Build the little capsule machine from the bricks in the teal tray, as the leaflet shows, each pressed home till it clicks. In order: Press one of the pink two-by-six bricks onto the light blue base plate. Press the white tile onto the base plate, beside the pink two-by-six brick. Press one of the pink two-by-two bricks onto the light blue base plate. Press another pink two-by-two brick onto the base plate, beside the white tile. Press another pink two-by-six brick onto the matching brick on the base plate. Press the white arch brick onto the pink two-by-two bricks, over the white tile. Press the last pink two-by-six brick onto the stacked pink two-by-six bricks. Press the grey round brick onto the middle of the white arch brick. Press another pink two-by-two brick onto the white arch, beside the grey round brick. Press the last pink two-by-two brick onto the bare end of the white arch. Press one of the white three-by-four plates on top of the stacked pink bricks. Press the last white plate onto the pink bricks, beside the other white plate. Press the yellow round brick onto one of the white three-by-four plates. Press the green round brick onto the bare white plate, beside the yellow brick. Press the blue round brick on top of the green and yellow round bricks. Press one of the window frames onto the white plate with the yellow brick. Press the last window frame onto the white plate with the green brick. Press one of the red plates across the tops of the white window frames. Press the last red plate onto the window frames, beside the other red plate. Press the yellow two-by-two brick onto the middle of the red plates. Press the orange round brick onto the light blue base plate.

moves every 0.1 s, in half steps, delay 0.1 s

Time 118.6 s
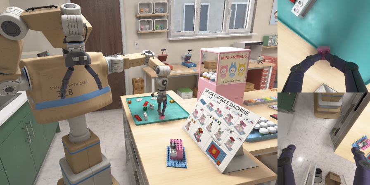C519 R444553417500600500579500562126t500426646i500574647e388490424 L535641538500600500556500583006t500510646i500488647e515549581

L499490421499488502500
L499488421500488500500
L498488423500490500500
L498486423498488499500e538500431
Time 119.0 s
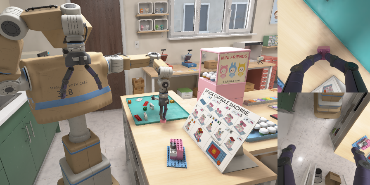C519 R444553417500600500579500562126t500426646i500574647e388490425 L535639520499600500549500587006t500510646i500488647e525551567

L496484424498488499500e534496431
L498482423500488500500e531496424
L498482423500490500500e528494422
Re505504503 L498482423498490499500e520482422
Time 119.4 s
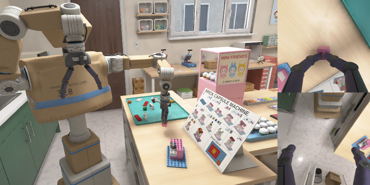C519 R444553417500600500579500562126t500426646i500574647e388490424 L535637505499600501542500591006t500510646i500488647e530550556

L498480423498488499500e516472424
Re505502506 L496478424500488500500e510470422
L496478424500490500500e504466417
L498478426498490499500e499470424
